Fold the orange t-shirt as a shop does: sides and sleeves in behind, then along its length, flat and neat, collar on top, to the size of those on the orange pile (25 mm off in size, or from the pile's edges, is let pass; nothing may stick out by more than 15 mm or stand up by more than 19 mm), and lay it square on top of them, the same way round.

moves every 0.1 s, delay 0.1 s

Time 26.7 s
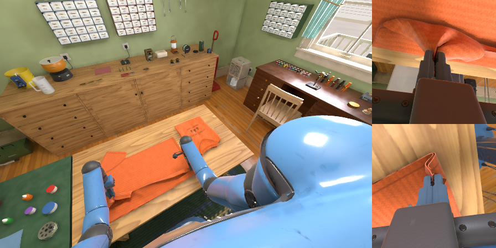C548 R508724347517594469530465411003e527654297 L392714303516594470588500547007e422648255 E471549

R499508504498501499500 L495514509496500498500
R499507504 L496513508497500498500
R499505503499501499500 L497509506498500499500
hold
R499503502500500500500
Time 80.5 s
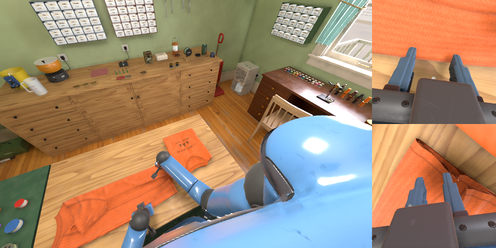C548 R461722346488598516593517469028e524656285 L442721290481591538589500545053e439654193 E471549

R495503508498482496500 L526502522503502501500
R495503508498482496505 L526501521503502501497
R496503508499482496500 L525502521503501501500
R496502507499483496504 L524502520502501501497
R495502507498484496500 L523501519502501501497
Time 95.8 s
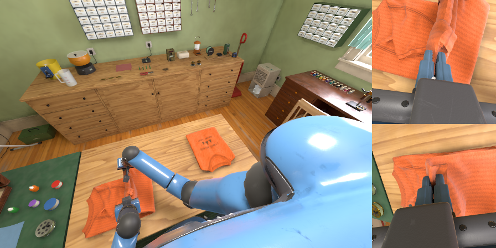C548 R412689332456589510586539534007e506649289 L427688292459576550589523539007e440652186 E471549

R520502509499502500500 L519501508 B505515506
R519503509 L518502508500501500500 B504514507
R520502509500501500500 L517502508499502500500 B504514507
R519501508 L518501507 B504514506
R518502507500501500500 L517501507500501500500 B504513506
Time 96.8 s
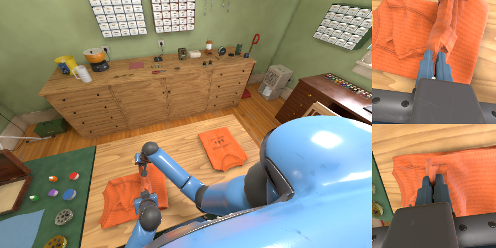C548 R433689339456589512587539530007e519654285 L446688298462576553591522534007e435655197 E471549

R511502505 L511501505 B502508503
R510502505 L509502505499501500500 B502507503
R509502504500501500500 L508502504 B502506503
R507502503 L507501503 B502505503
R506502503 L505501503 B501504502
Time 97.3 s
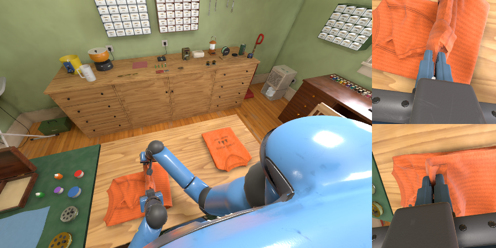C548 R439689340457589513588538529007e523655284 L451688299463576553592522533007e435656200 E471549

R504501503 L504501503 B501503501
R503501503
B500501501
L501502502
hold
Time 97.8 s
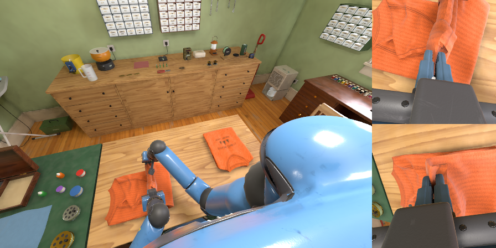C548 R441689341457589513588538528007e524655283 L453688300463576553592522532007e435656202 E471549

hold
hold
hold
hold
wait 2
R498502501500500499500 L497502501500500499500
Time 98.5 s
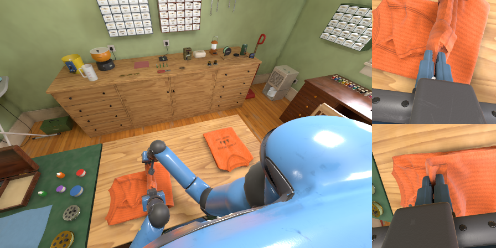C548 R441689341457589513588538528007e524655283 L453688300463576553592522533007e435656202 E471549

R494503500500500497500 L494502500500501498500
R491503499500501496500 L491503499500501497500
R489504499500501495500 L489503499500501497500
R487504498501500494500 L487503498500502497500
R486504499501501494500 L487504497500502496500
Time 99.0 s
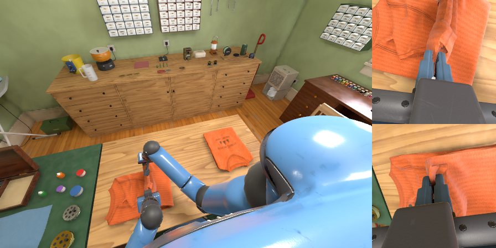C548 R437690340464592514591531528007e520654285 L449689299468578554593518531007e435655197 E471549

R486504498500501493500 L486504498500501495500
R487504498500501493500 L486504498500501496500
R487503499501501494500 L487503498500502496500
R488503499501500495500 L489503498500502496500
R491503499500500496500 L491503499500501497500
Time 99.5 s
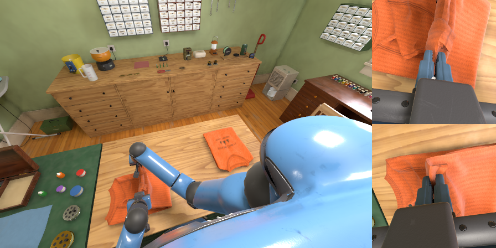C548 R429691338476596516594519526007e510651288 L441690297476580555596509528007e438653189 E471549

R494503500500500497500 L493503500500501498500
R497502501
R499502501500500499500 L499501501
hold
hold
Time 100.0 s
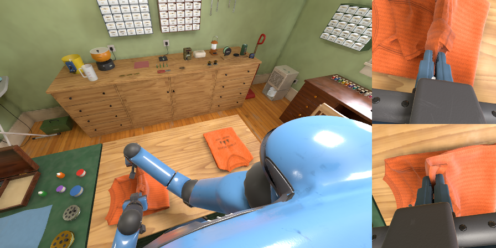C548 R427692338480597516595515526007e506649289 L439691296479581555596507527007e441652187 E471549

hold
hold
R500501502
R501501502
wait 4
L501502502
R502502502 L503502502 B501502501
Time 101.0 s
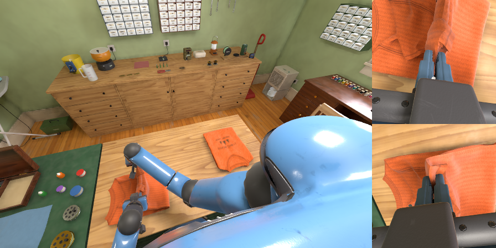C548 R427692338480597516595515526007e506649289 L439691296479581555596507527007e441652187 E471549

R506502503 L505501503 B501504501
R508502504500501500500 L507501504 B502506501
R509501504 L509502504500501500500 B502508502
R511501505 L511502504 B503510503
R513502506 L512502504 B503511504
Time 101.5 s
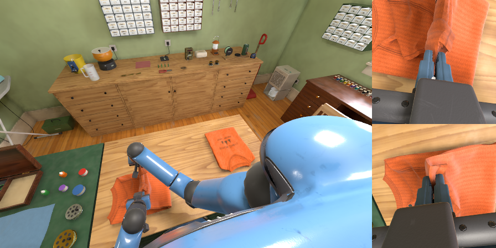C548 R431691338480597516595516526007e509650289 L442691297479581555596507526007e439653188 E471549

R515502506500501500500 L514502505 B504512504
R516502506 L516501506500501500500 B504513504
R518502507500501500500 L517501506 B504514504
R518502507 L517502506 B504515504
R518502506500501499500 L517501506500502500500 B505515504
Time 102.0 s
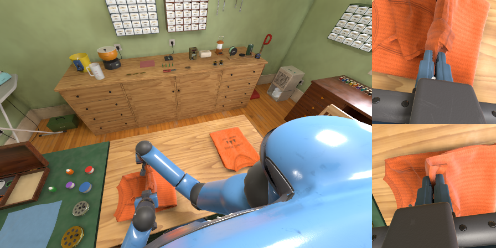C548 R440691341480596517596516524007e515652287 L451691299479580556596507526007e437654193 E471549

R518502505 L517501506 B505515504
R518502506500501500500 L516502505 B504514504
R517502506 L516502505499501499500 B504513504
R516501505 L515501505 B504512504
R515502505500501500500 L514501505 B503511503
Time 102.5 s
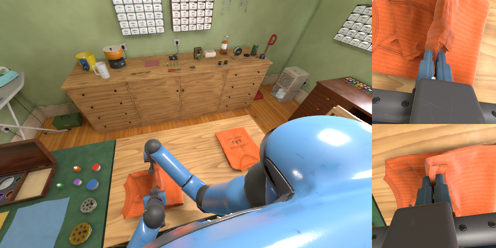C548 R450692343480597517596516523007e521654285 L460691301481581556597506524007e437655199 E471549

R512502504 L512501504500501500500 B503510502
R510502503 L509501503 B503508502
R507501503 L507502503 B502506502
R505501503 L505502503 B501504502
R504502503 L503501502
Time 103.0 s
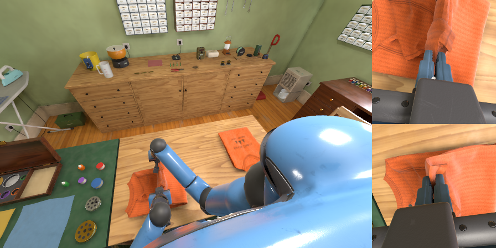C548 R456691344480597517596516522007e525655283 L466691302482581556597506523007e437656202 E471549

L502501502
hold
hold
hold
hold
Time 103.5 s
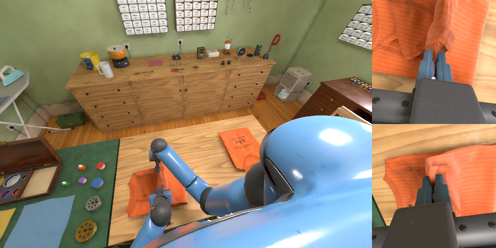C548 R456692344480597517596516522007e524655283 L466691302481581556597506523007e436656203 E471549

R496502501500500499500 L497502501500500499500
R493502500500500498500 L494502500
R490503499500500497500 L492503499499501498500
R487503498501501497500 L490503499499502497500
R485503498501501496500 L488503499500501496500
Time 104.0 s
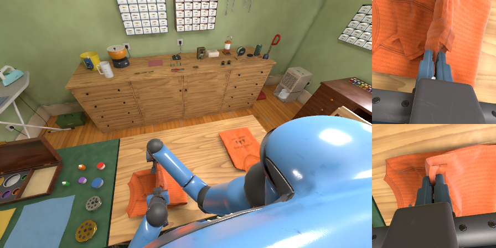C548 R453692344484597518597512522007e521655284 L463691302484582556597504522007e436656200 E471549

R484503498501500496500 L487503499500501496500
R485503498501500496500 L488504499499501497500
R486503499500501496500 L489504499499501497500
R489503499500501497500 L491503499500501498500
R492502500500500498500 L494502500500501498500
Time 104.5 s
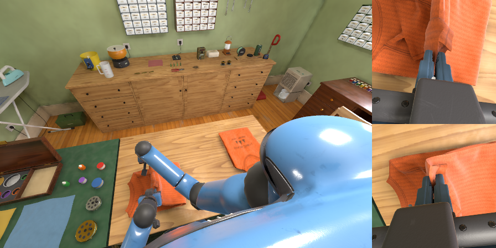C548 R444693342491598519598505520007e514652287 L456692300491583555598498520007e437655194 E471549

R496502501
R499502501 L500501501
hold
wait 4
L500502502
R500506502e502506497 L500507502e498504497
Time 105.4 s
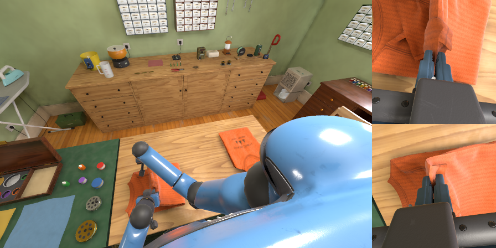C548 R443693342492598519598504521007e512651287 L455692300492583555598496519007e438654193 E471549

R500515502e502514497 L500514501e497512497
R500522501e502521497 L500521501e497518496
R500526501e503523497 L500526502e497520496
R500527502e503522497 L500527502e497519497
R500524502e502521497 L500523501e497518497
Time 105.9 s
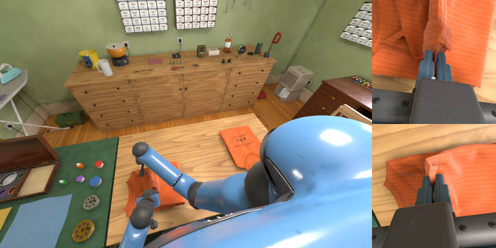C548 R443694342492598519598504521007e512651287 L455694300492583555598496519007e438654192 E471549

R500521501e502521497 L500520501e497518497
R500516501e501521498 L500516501e498519498
R500508502e501515498 L501509501e498513498
R500503502
L500501502
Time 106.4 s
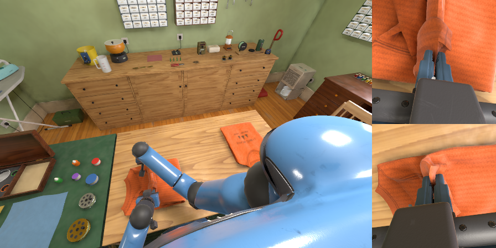C548 R443693342492598519598504521007e512651287 L455692300492583555598496520007e438654192 E471549

hold
hold
hold
R499503501501500498500 L498504501500501498500
R497505500501501496500 L496506500499501496500
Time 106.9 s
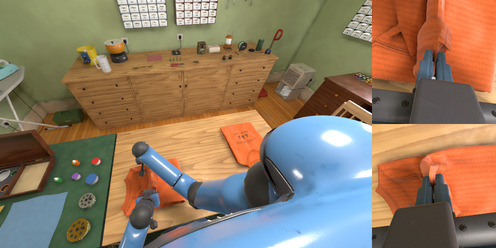C548 R443693342493598520598503521007e512651287 L455692300492583555598496519007e438654192 E471549

R496507500501501494500 L495507500499502495500
R495509500502501493500 L494509500499502494500
R494510500502501492500 L492510499498502492500
R494510500502501491500 L491511499498503491500
R493511500502501490500 L491512499498503491500
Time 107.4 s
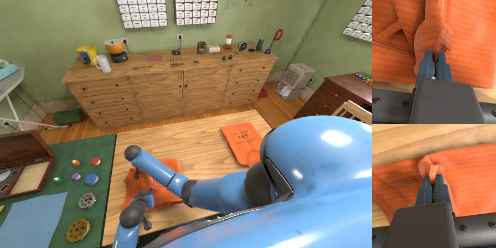C548 R440697341506597523598490519007e506649288 L451696299505585553597485516007e442654190 E471549

R493512500502501489500 L491513499498503490500
R493512499502501488500 L490512499498504489500
R493512499501501488500 L491512499498504488500
R493511500501501489500 L492512499498503488500
R493510500501501490500 L492512500498503489500
